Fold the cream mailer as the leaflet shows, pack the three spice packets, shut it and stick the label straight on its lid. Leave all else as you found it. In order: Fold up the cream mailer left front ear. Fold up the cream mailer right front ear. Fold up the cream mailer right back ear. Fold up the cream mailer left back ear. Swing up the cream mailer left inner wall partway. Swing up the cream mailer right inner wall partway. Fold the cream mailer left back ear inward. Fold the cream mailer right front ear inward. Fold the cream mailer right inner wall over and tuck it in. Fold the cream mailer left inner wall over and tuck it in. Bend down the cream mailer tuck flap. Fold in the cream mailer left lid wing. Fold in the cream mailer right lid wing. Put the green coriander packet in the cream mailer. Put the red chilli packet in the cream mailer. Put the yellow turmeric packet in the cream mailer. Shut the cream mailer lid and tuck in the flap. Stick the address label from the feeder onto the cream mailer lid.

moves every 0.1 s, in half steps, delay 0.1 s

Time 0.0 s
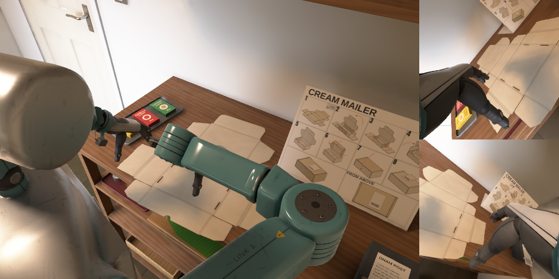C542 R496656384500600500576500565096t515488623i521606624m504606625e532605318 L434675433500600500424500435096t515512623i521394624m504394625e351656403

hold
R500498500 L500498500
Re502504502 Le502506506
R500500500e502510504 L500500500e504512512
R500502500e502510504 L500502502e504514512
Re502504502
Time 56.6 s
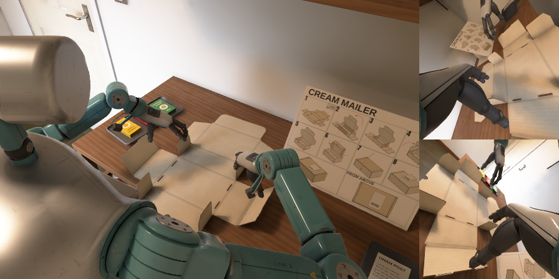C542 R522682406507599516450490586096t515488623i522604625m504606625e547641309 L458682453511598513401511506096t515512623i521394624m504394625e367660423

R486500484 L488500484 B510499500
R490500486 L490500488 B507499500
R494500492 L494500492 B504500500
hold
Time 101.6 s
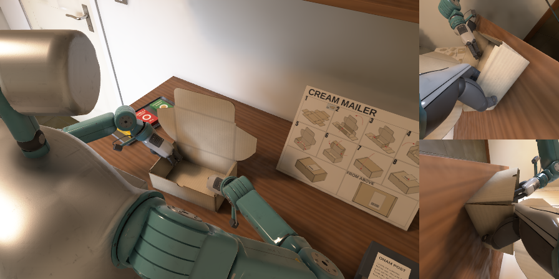C542 R506706418535578553415502553004t512537623i519555623m505556624e541653318 L457704447518593532412500548012t515465622i521437625m504438624e363662421

L498510502522500488500t504479492
L498510502520500488500t505478492i499518493m501508497
L500508502520500488500
L502508500522500488500t505478491i498518493m500508497
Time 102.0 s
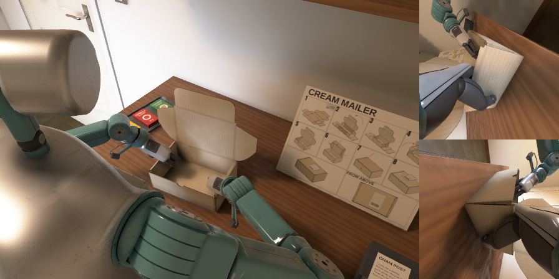C542 R506706418535578553415502553004t512537623i519555623m505556624e541653318 L457704448525585546412500548006t514461621i522441624m504440623e357664417

L502510500520500490500t506477490i498519492m500509496
L502514500514500494500
L504518502506500496500t507475489i500519492
L504522504502500498500
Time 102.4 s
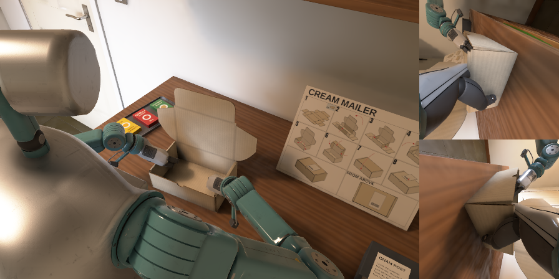C542 R506706418535578553415502553004t512537623i519555623m505556624e541653318 L457704447530577555412500548004t514462622i521443623m504443623e354665414

L502526502502500500500t505473487i498516493m500506498
L500528502
hold
hold
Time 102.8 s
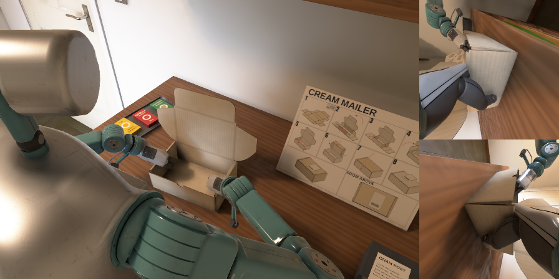C542 R506706418535578553415502553004t512537623i519555623m505556624e541653318 L457704448531577556412501547003t515462622i524444623m504443623e354666413

L502534502t504475489i496514494m500505498
L502538502t503482493i496510496m500503499
L502540502t503486495i497507497m500501499
L502542504t503489497i499505499m501500500
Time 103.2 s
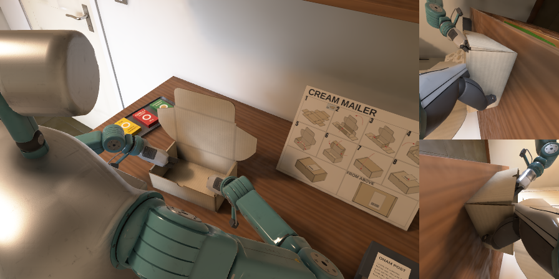C542 R506706418535578553415502553004t512537623i519555623m505556624e541653318 L457705447531577555412501547004t513462622i521444623m504443623e355666413

Lt504491497i500503499m501499500
Lt504491498i500502500
Lt504492498i500501500m500499501
Lt504493498m500499501
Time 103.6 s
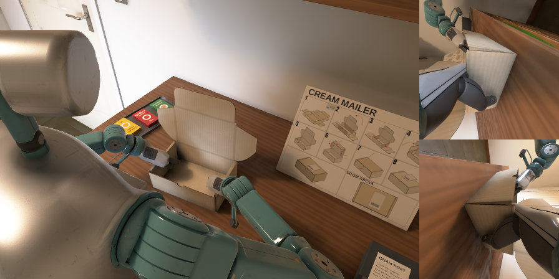C542 R506706418535578553415502553004t512537623i519555623m505556624e541653318 L457706447530578555412501547006t513465623i521444624m505442623e355666414

Lt503493498i500500499
Lm500499500
Lt503494499
hold
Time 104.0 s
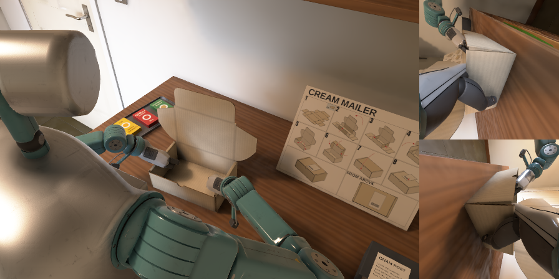C542 R506706418535578553415502553004t512537623i519555623m505556624e541653318 L457706447530578554412501547008t513465623i521443623m505441624e355666414

hold
hold
R508514498 L498520506t503493498i500501500
R508506498t505523490i501488495m500494497 L498510506t503490497i500503500m500501500
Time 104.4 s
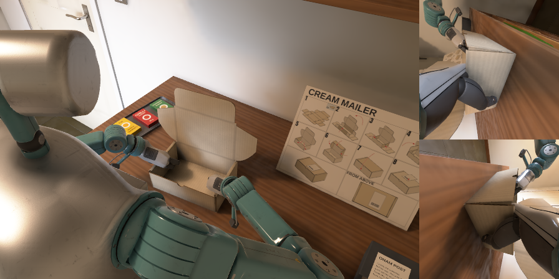C542 R506706418535578553415502553004t512537623i519555623m505556624e541653318 L457706447530579554412501547008t513465623i521444623m505441624e355666414

R508504498t502508498i501496499m500498499 L498510506t503496499i500498501m500498501
Rt500499500i499500500m500501500 L498510504t502507500i500490501m499491501
Rt499498500i499501500 Lt501514501i500484501m499486501
Rt500498500i499501500m500501500 Lt500515501i500486501
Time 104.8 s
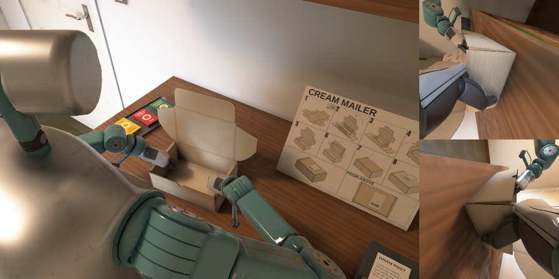C542 R506706418534577553415501553007t512535624i519556624m505558624e541653318 L457706447530578555412500547016t515467623i521438624m504436625e355666413

Rt500498500i500502500m500502500 Lt500510501
R506508498t500494500i500506500m500506500 Lt500504500
Rt501488500i501516500m500512500 L498512504
Rt502488501i502516501m500512501
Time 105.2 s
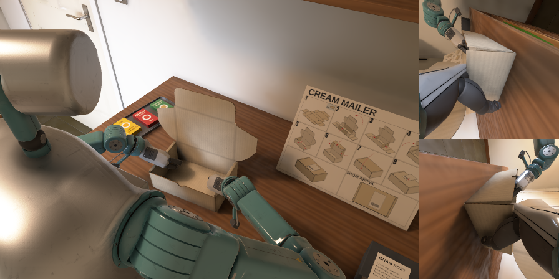C542 R506706418534577554415501552016t512531624i519561624m505562624e541652318 L457706447530578555412500548038t515479624i521427625m504427625e355666413

Ri502509501m500509501
hold
Rt501499500
R506504498 L498508504
